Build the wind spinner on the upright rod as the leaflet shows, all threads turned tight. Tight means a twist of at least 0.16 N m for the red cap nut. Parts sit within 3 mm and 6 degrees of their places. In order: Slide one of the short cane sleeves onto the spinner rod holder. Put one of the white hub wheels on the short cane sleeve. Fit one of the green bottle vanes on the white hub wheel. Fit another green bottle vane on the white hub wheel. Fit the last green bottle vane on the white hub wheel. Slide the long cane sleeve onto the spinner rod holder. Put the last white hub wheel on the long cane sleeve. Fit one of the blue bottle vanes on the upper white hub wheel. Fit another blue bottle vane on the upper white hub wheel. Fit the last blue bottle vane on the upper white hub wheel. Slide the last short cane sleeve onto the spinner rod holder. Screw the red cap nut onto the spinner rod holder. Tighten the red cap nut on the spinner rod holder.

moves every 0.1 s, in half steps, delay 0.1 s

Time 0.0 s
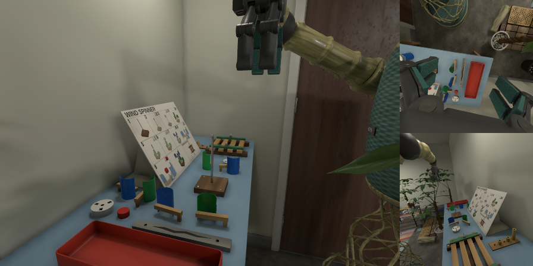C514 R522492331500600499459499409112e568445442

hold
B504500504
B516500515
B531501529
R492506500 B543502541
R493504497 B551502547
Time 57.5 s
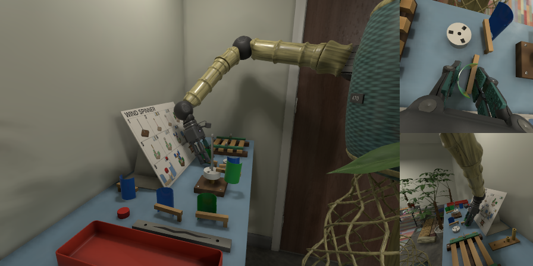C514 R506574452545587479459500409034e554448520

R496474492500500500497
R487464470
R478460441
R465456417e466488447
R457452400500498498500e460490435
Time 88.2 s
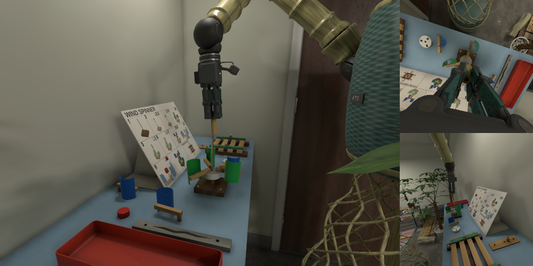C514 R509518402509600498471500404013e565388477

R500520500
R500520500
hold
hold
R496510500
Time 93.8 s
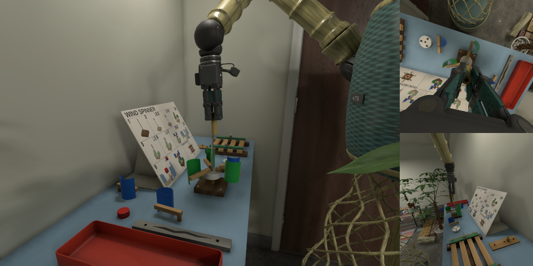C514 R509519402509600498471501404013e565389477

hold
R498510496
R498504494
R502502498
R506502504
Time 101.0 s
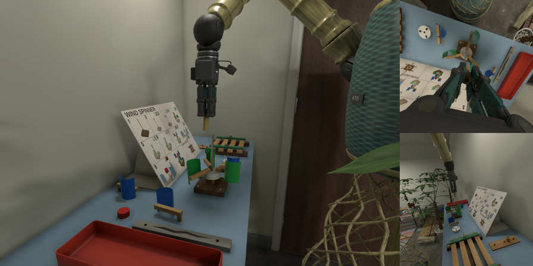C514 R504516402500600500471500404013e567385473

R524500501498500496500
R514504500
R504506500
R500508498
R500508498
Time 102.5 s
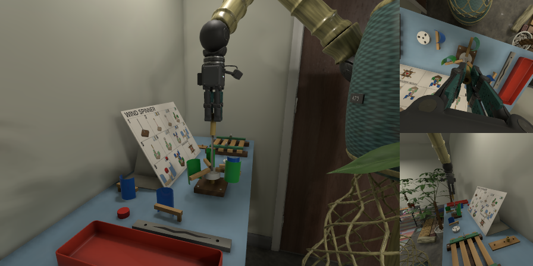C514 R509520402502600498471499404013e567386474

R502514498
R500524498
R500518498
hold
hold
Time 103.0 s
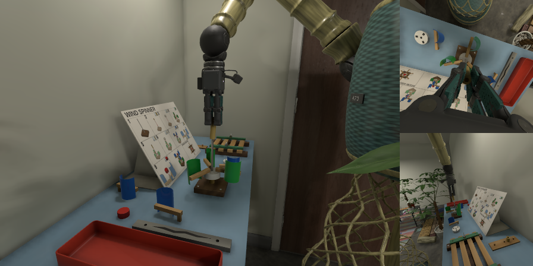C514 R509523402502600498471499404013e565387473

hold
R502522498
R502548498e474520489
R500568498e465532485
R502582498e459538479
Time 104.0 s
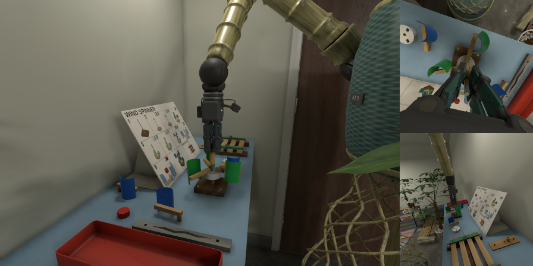C514 R509546402502600499471499404013e554397465

R504520498
hold
hold
hold
R504500498498500498519
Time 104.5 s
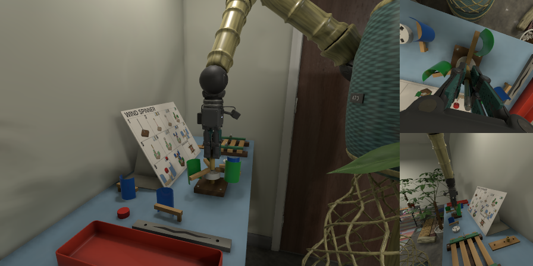C514 R509550402501600499471499404013e552398463

hold
R504498498
hold
hold
hold
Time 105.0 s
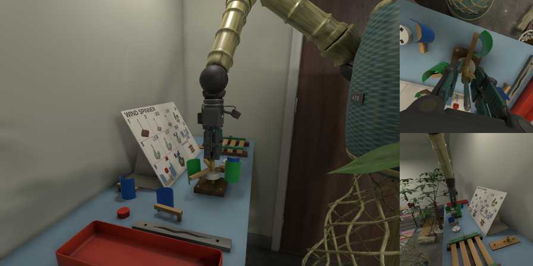C514 R509550402502600498471499404032e552399464

hold
hold
R500486500
R500468500e516484515
R502444500e527474523
R502426500e535466527
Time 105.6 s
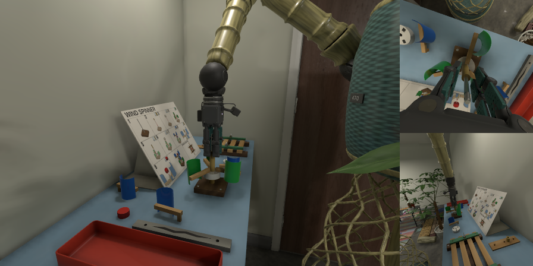C514 R509547402502600498471499404032e554397465

R502414498e541462529
R504416504502498500500e541464533
R517434529502486500500
R530456561500470500500
R535488591500446502500e540508605
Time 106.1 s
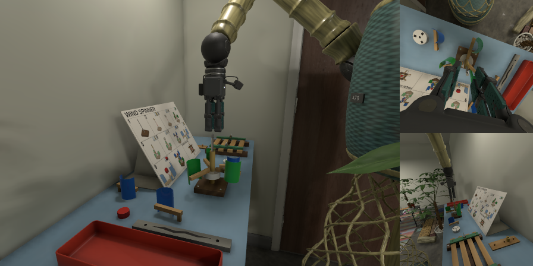C514 R511526404502600499475499403032e565388475

R536520609502426502500e532532619
R534546609504418502500e524548617
R535562601504416502540e518556607
R535578587502416502540e509562590
R533590575502418502540e497566574
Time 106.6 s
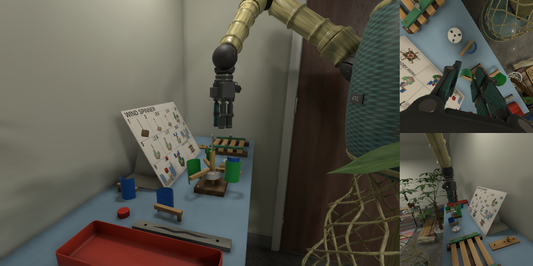C514 R521533431501600499541499409032e573397505

R532598563502428502540e488564554
R528600553502444502500e483560535
R527590543502468502500e481550521
R521574533502488500500e484538513
R513550522
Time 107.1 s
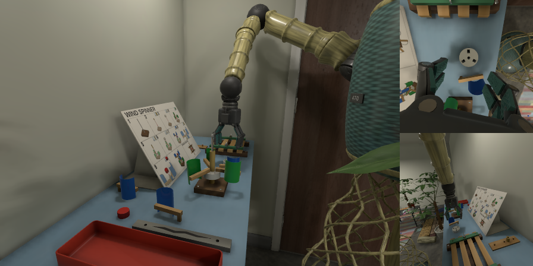C514 R529559448500600500584500447086e571414520

R509534516
R506516508
hold
hold
hold
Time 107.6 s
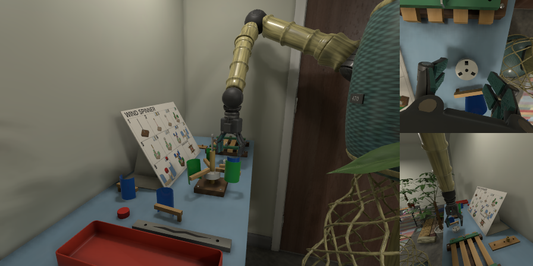C514 R532567452500600500585500447086e569418521

hold
R500520498500500500490
R500538496
R500544498e476528497
R500538498
R502530498
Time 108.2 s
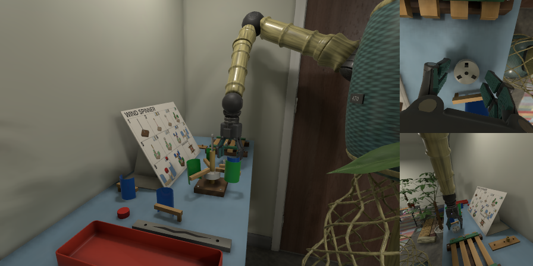C514 R532573452500600500585500447076e565422519

R502522498
hold
R500502500
hold
R500500500500500500469
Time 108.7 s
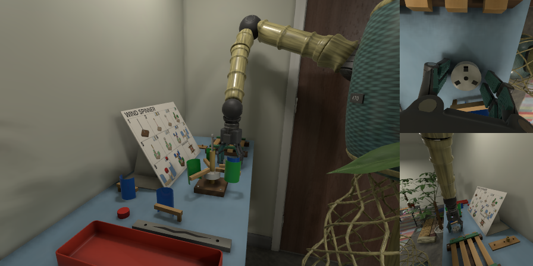C514 R532578451500600500585500447076e562425518

hold
hold
hold
hold
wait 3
R500484500
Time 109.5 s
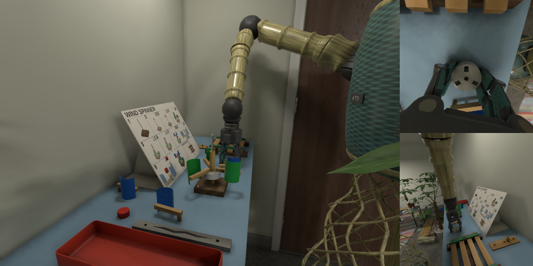C514 R532578451500600500585500447056e562425518

R498464498500498502500
R488440492500492502500e528466509
R479420483500484500500e532460507
R479406461500458500500e528454495
R484398437502432500500e518456487
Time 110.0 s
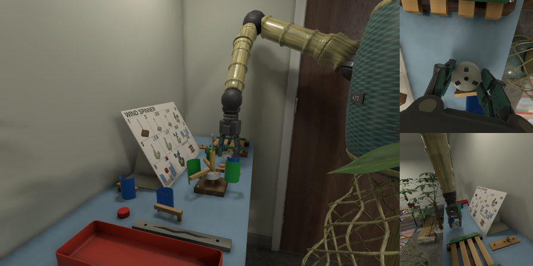C514 R529566450499600500588500453056e567418519

R497404418502418500500e507464478
R505410406502410500500e499472472
R509420402502408500500e489480468
R508426398500408500500e481486463
R500432394500408500500e471494459
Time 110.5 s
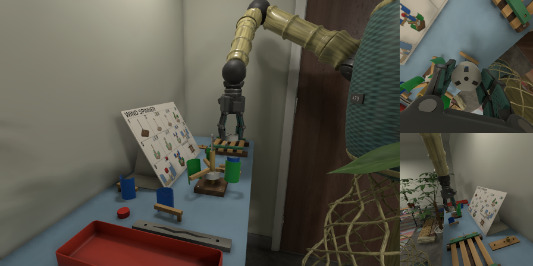C514 R528541428500600501596500527056e569408512

R486442395500414500500e464504455
R467462411500434500500e460512453
R456482430498456500500e459518457
R460492453498476500500e469516467
R471498471e479510477
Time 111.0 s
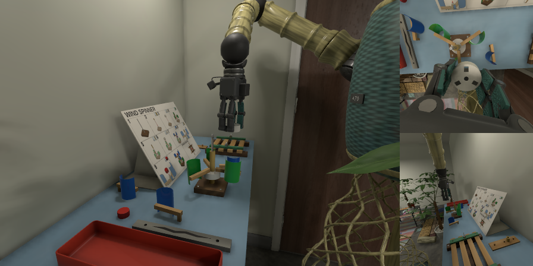C514 R523527403501600500557499582056e559409500

R486500486
hold
hold
R500500500
hold
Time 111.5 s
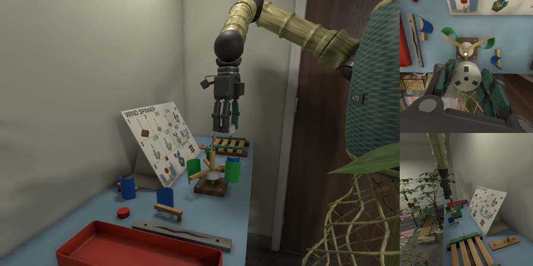C514 R519527399500600500554500584056e556410496

hold
hold
hold
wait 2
R480498505
R458498511
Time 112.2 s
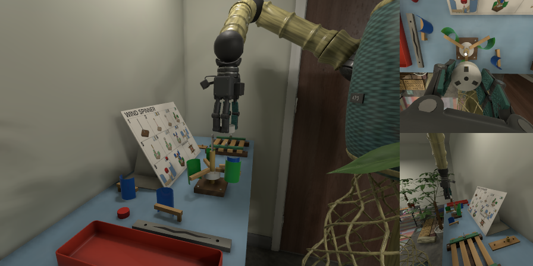C514 R519527399500600500554500584056e556410496

R452502512
R460506511498502500500
R478504505e494516506
R492504502500500500500
R500506500
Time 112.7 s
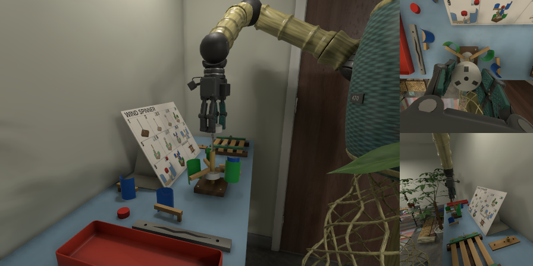C514 R509528402501600499555500584056e554414498

R500508498
R500508498
R500508500
R500508500
R502508500
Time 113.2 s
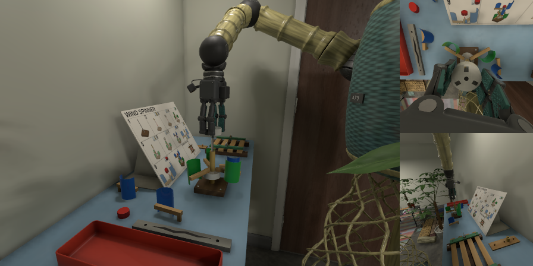C514 R508530402501600499555500584056e553415497

hold
hold
R500500500
hold
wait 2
R500512498
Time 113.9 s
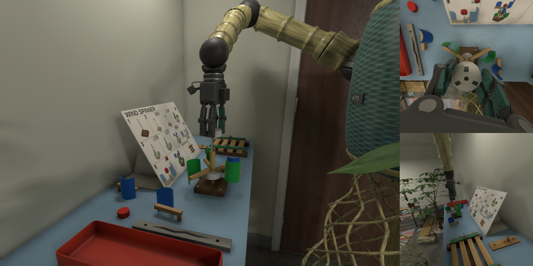C514 R509532402501600499555500584056e553415497

R500524498
R500518500
R500508500
hold
hold
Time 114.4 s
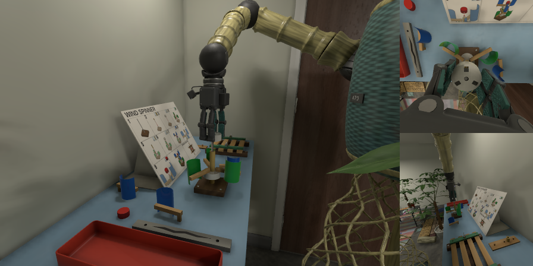C514 R508535402501600499555500584056e552417496

R500518500
R500536500e486520496
R500538500e486522496
R500530500e490516496
R502522500e492512496
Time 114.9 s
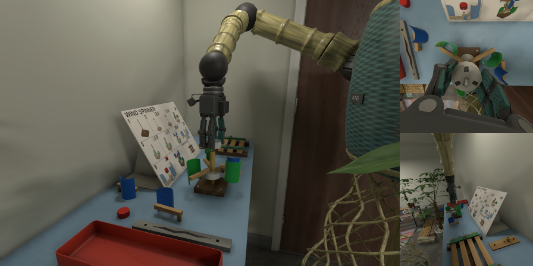C514 R508542402501600499555500584056e550420495

R502516500
R500508500
R500502500
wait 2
R500500500500500500520
hold
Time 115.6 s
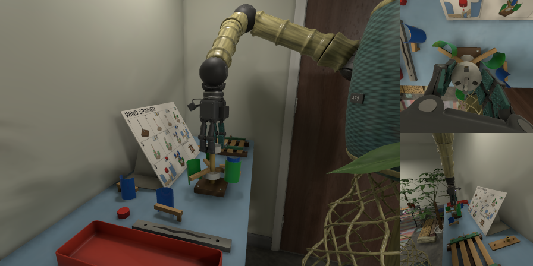C514 R509545402501600499555500584056e548422494

hold
hold
hold
hold
R500484500
R500466500
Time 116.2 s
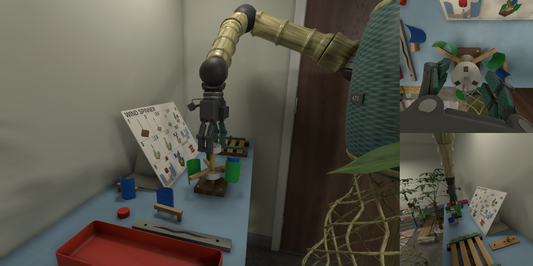C514 R508545402501600499555500584076e548422494

R502444498
R506430500500500500494e526468515
R526424503502496502500e535460521
R552432510504492504500e543452523
R575462529508480512500e551452530
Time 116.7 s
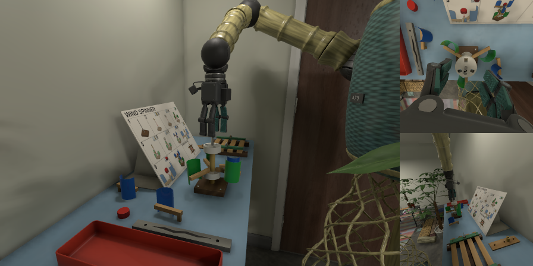C514 R511529402500600499554500584070e555414498

R584502547511466520500e549460534
R572546562511460522500e537482535
R554574568509458522500e521506535
R542588567507460522500e509526540
R538588563505464522500e500542544
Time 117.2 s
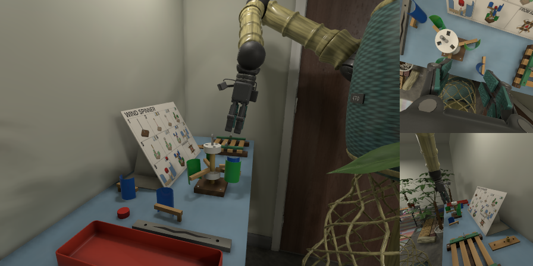C514 R530534416481598505526500597070e566407507

R534576555503476516500e498550546
R526562545502488508500
R517544533
R511530520
R508514510
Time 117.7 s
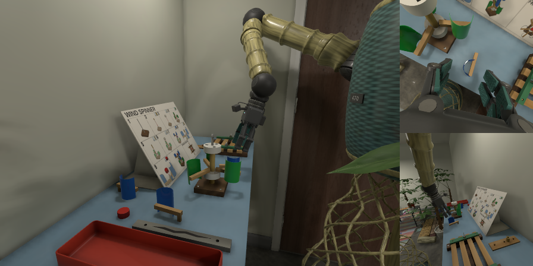C514 R537552429469595502506500600070e566418518

R502504502
hold
hold
hold
R492520502500500500488
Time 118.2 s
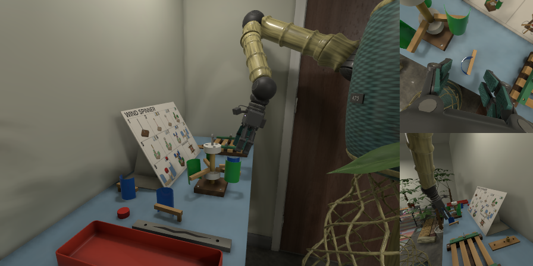C514 R538554431469595502507500600070e566420519

R484544501e474540497
R478560501e468554499
R476564503e468556497
R482556501e472548495
R486546500e478540495
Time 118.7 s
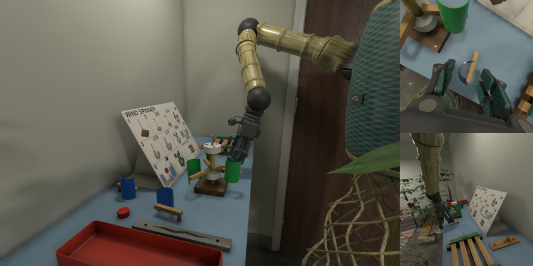C514 R534566431469595502507500600058e559430518

R488536500
R492526500
R496512500
hold
hold
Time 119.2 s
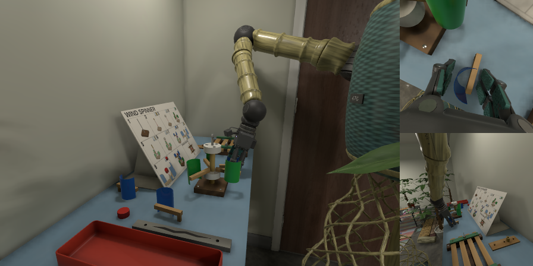C514 R531575432469595502507500600058e555437517

R500498500500500500474
hold
hold
hold
hold
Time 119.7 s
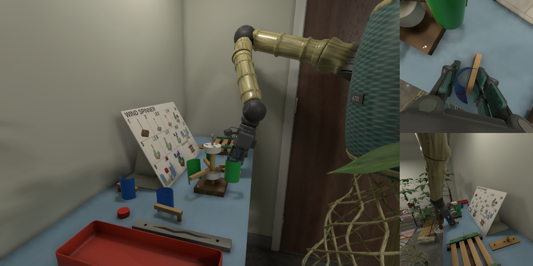C514 R531575432469595502507500600036e555437517

hold
hold
R500500498500500500497
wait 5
R500488500
R500472498
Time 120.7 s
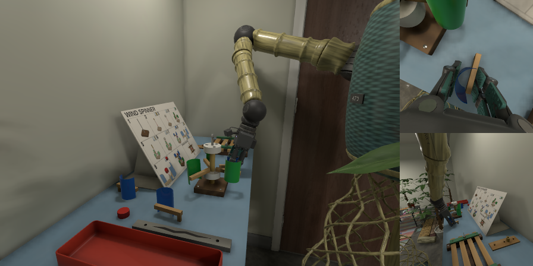C514 R531575432469595502507500600034e555437517

R500452490500494500500e516460499
R501436480500484500500e522444495
R501418470500468500500e533418485
R499404462502450500500e543398477
R495400458502442500500e549392470
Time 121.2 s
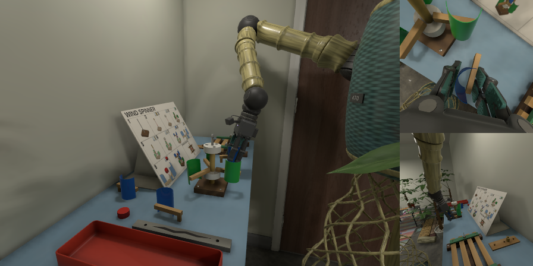C514 R531561428469595498494500600034e560423515

R493408458500440500500e551400470
R485422463500440500500e547420474
R481438467500442502500e537426461
R481458475500454502500e526436453
R487474482500468500500e515464472
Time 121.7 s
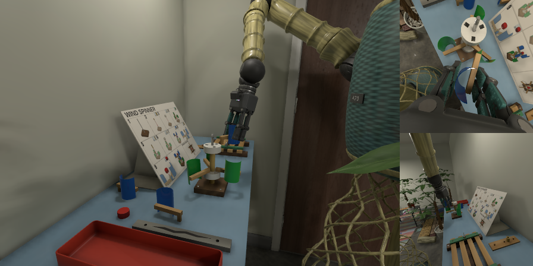C514 R528538417475595482442500582034e573398506

R492486490500482500500e506490494
Re502500502
hold
hold
hold
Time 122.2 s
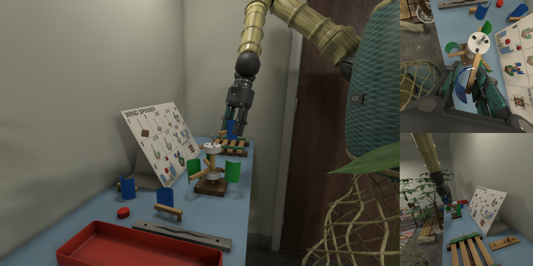C514 R527535415478595478430500572034e575393503

hold
hold
hold
hold
R492500492498500498500
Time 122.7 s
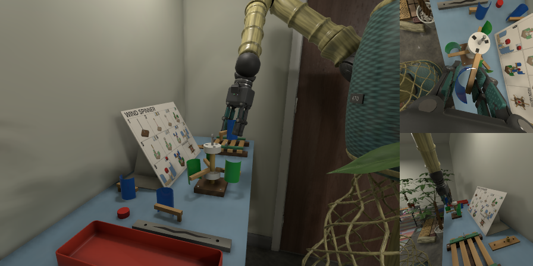C514 R527535415478595479430500572034e575393503

R482500487496500498500
R480500485496502498500
R482500487
R490504492
R496508496
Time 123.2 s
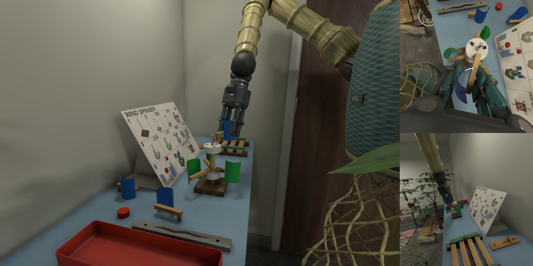C514 R523535412479595477431503572034e572395502

R500510498
R500508500
R500504500
R500502498
R500504498
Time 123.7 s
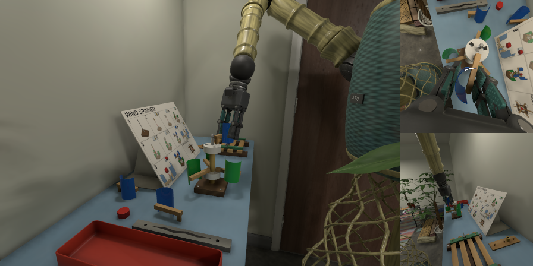C514 R522537412479595477431503572034e571396501

R498506498
R500506500
R502508500
R502510500
R502514500
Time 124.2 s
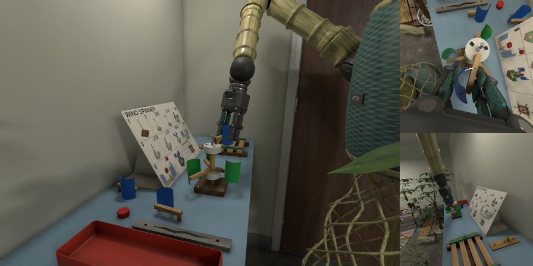C514 R522538412479595476431503572034e569397500

R502512500
R502510500500500498500
hold
hold
hold
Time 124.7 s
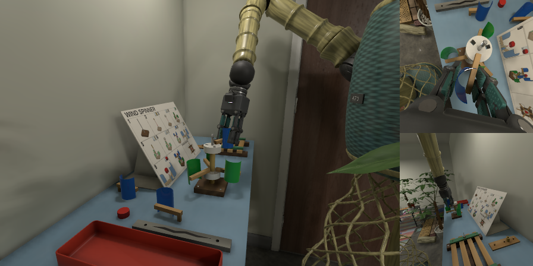C514 R522541412479595476431503572034e568398499

R502500500500500500524
hold
R500500500
hold
hold
